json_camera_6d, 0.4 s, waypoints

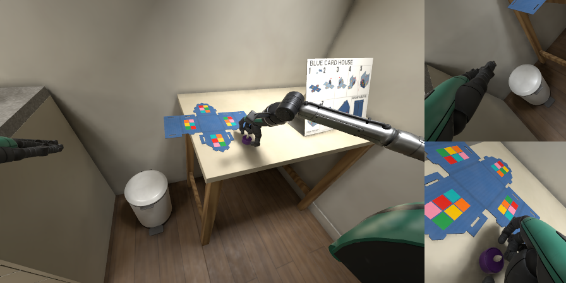R 134 -9 597, -7 75 66, -39 -63 67, 35, tips 15 12 111, 15 81 112, 6 44 74, -10 40 66, -21 39 60. L -365 83 296, -9 80 60, 5 60 -80, 28, tips 56 -104 75, 26 -140 101, 5 -154 101, -18 -145 98, -40 -122 86. Base. Camera 1229, 8 -74 -66
{"right": {"position": [0.134, -0.009, 0.597], "rotation": [-0.918, 0.207, -0.338, -0.389, -0.632, 0.670], "gripper": 0.035, "thumb": [0.015, 0.012, 0.111], "index": [0.015, 0.081, 0.112], "middle": [0.006, 0.044, 0.074], "ring": [-0.010, 0.040, 0.066], "little": [-0.021, 0.039, 0.060]}, "left": {"position": [-0.365, 0.083, 0.296], "rotation": [0.995, 0.046, 0.093, 0.047, 0.603, -0.796], "gripper": 0.028, "thumb": [0.056, -0.104, 0.075], "index": [0.026, -0.140, 0.101], "middle": [0.005, -0.154, 0.101], "ring": [-0.018, -0.145, 0.098], "little": [-0.040, -0.122, 0.086]}, "base": [0.000, 0.000, 0.000]}

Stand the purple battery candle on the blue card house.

{"right": {"position": [0.133, 0.000, 0.606], "rotation": [-0.918, 0.209, -0.336, -0.388, -0.639, 0.664], "gripper": 0.035, "thumb": [0.014, 0.013, 0.112], "index": [0.015, 0.081, 0.112], "middle": [0.006, 0.044, 0.074], "ring": [-0.010, 0.040, 0.066], "little": [-0.021, 0.039, 0.060]}, "left": {"position": [-0.365, 0.083, 0.295], "rotation": [0.995, 0.046, 0.093, 0.047, 0.602, -0.797], "gripper": 0.029, "thumb": [0.056, -0.104, 0.075], "index": [0.027, -0.143, 0.097], "middle": [0.005, -0.156, 0.100], "ring": [-0.018, -0.145, 0.098], "little": [-0.040, -0.123, 0.085]}, "base": [0.000, 0.000, 0.000]}
